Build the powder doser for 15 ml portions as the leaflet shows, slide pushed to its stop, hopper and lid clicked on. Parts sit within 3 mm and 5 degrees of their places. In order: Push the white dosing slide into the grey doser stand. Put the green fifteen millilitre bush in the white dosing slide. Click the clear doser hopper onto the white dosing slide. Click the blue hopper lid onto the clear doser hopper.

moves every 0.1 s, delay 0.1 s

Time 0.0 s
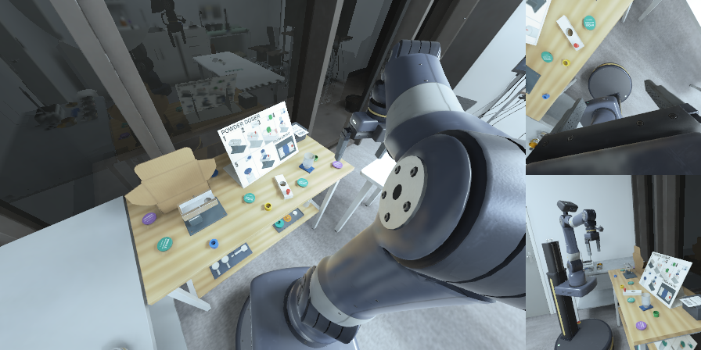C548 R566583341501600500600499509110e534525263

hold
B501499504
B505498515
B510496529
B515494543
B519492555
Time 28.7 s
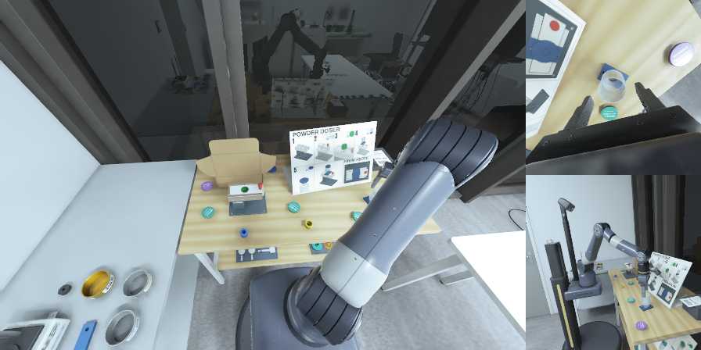C548 R626647360500600500589500454078e575549307

hold
R500505500500499500500
R500511500
R500516500
R500518500
R500516500
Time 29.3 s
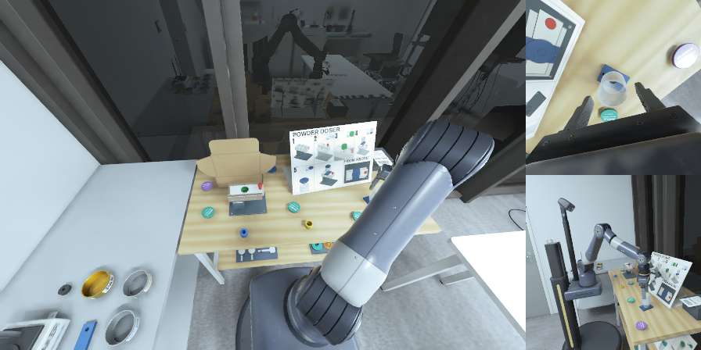C548 R626653361500600500589500455078e577551309

R500512499
R499506499
hold
hold
R500499500500500500460
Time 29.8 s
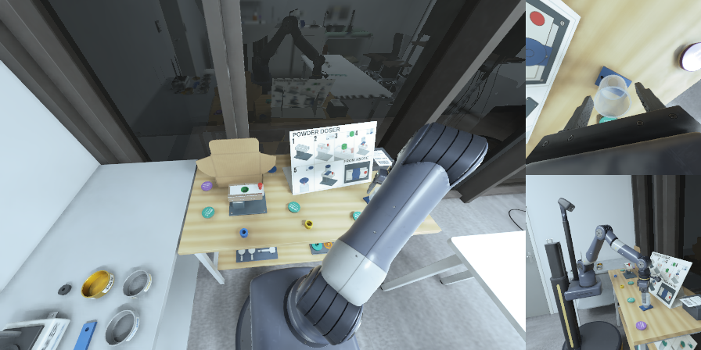C548 R626657361500600500589500455078e578553310

R500499500500500500460
R500500499500500500460
R499500499500500500460
R499499499500500500460
R500499499500500500490
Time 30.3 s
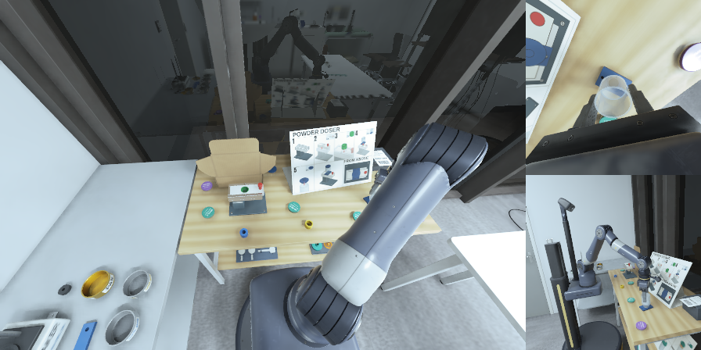C548 R626657361500600500589500455055e578553310

R500499500500500500490
R500499500500500500490
hold
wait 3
R499491499
R498482499
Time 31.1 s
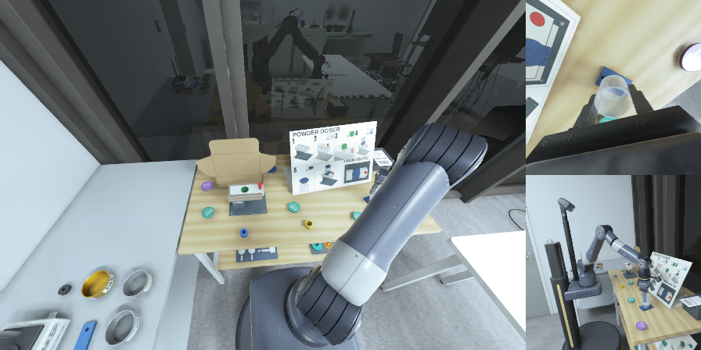C548 R626656361500600500589500455055e577552309

R491470499
R483462500500501500500
R472460499
R462463499500502500500
R455467499500502500500
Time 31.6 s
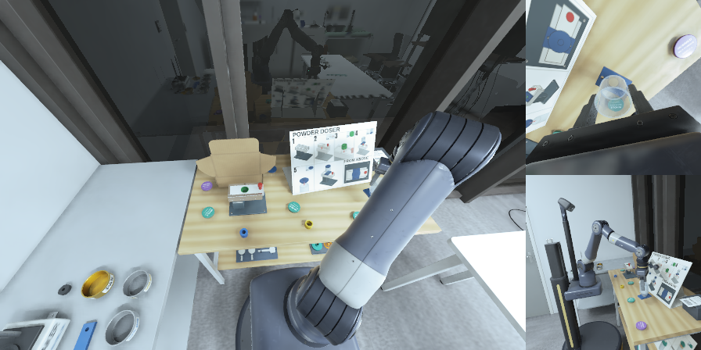C548 R615638361501600500588500453055e566542303

R452471499500502500500
R450475498500502501500
R450478498500502501500
R448480499500502501500
R448482499499502500500
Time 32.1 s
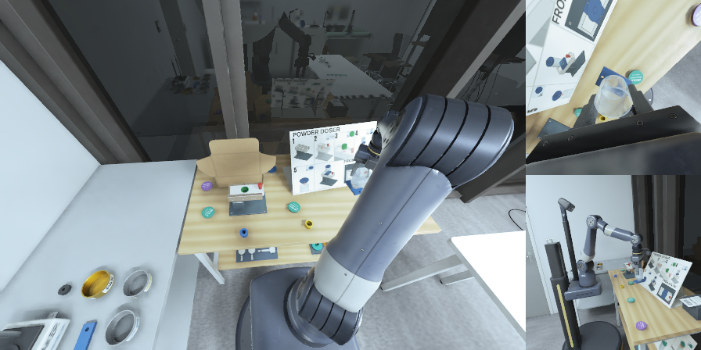C548 R588625360501600500587500450055e550532293

R448483499499503500500
R448484499500503501500
R448485498500502501500
R446485498500502501500
R446486499500502501500
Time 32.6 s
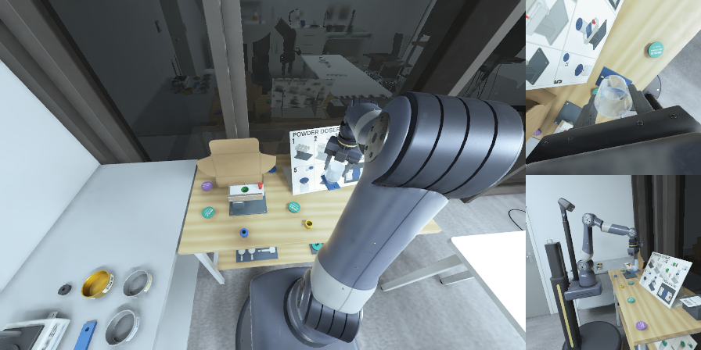C548 R562617360501600500584499446055e541528286

R446487499500502501500
R446488499500503501500
R446489499500503500500
R447490500500502500500
R447491499500502501500
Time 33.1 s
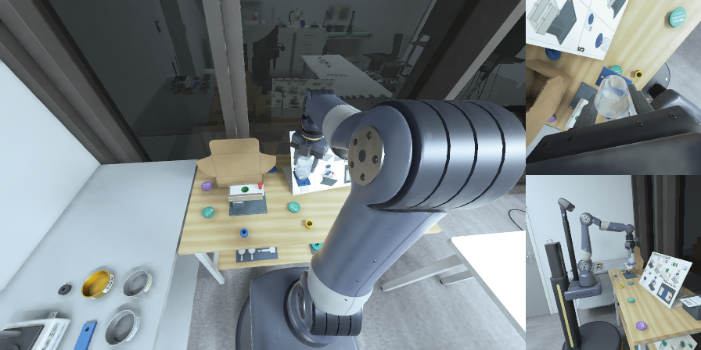C548 R530610360501600500581499442055e532527279

R445492499500502501500
R445494499500503501500
R446497500
R445499500500502501500
R447505499500503501500
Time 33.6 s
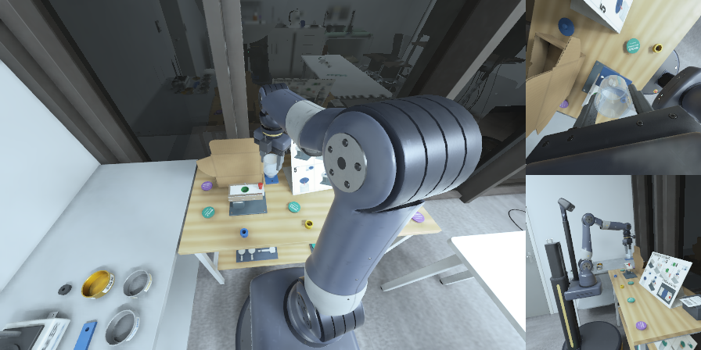C548 R503607359501600500579499439055e528527281

R449512499
R457522500500502500500
R471529500
R484528499500501501500
R496520499
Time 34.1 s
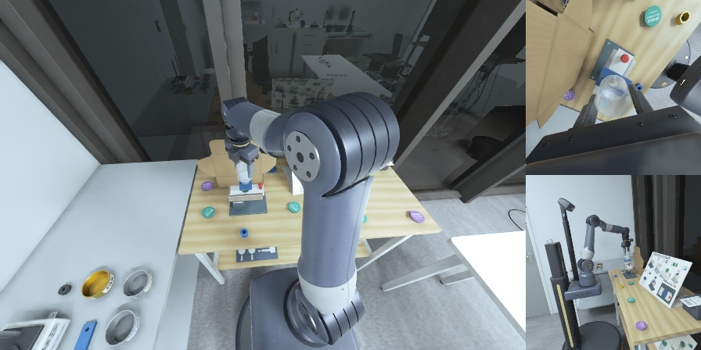C548 R480619359501600500577499436055e518531290

R501510500
hold
R501500500
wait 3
R502499499
hold
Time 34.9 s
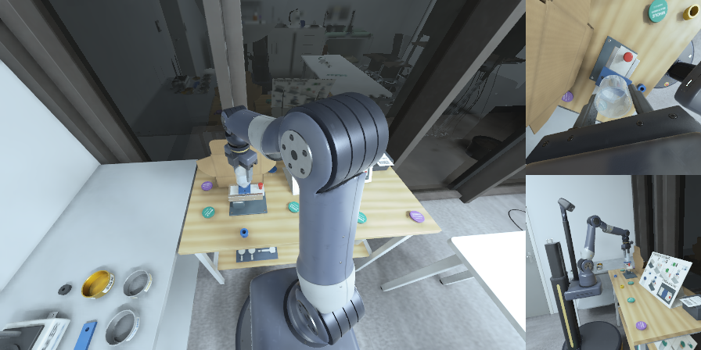C548 R480622359500600500577500436055e517531291

R502499499
hold
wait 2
R501500500
R501502500500499500500
R500504500
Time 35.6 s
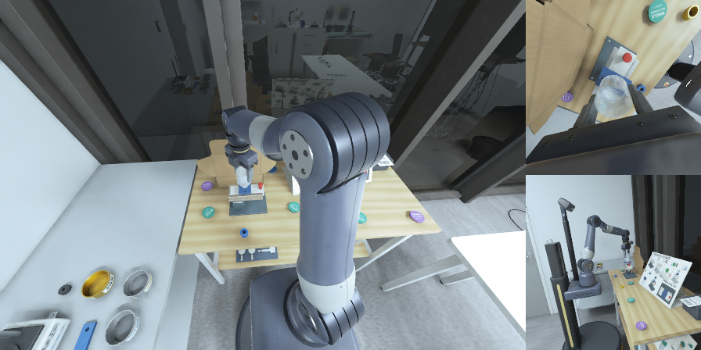C548 R480623359500600500577500436055e517531291

R500505499
R501504499
R501504500
R501504500
R501504499
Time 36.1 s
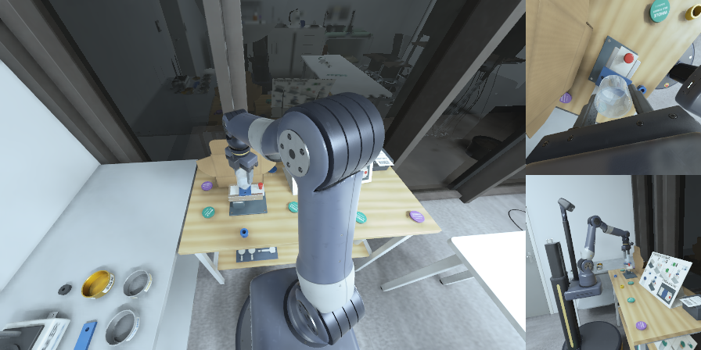C548 R480625359500600500577500436055e517532292

R501504499
R501504499
R501504499
R501506499
R501508500
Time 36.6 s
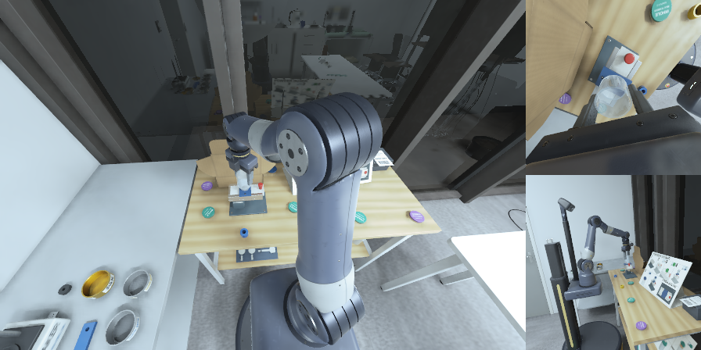C548 R480627360500600500577500436055e516532293

R501510500
R501511500
R501511500
R501510500
R501508500
R501505500
R501503500
R501501500
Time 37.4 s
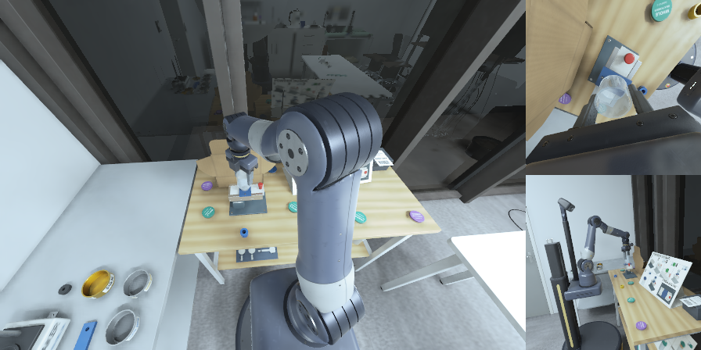C548 R480627359500600500577500436055e517532292

R501499500
R501498500
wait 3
R501498500500500500519
hold
R501499500
hold
